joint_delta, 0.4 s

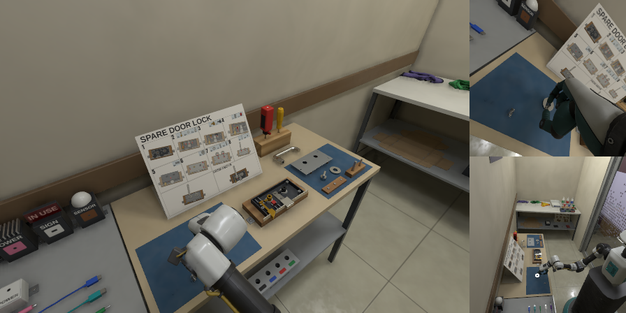R joints 20 14 103 4 -84 16, 526 -329 873, 0 -1 -100, 96 -26 0, 8, tips 18 30 107, 18 62 108, 7 45 63, -10 43 56, -22 42 51. Torso joints 338. Base. Camera 227 -125 1452, 51 -60 -61, -77 -63 -3

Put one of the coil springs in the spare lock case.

R485677444671576521492t500507497i501494497m500500500r500500500l501499501 B500500500
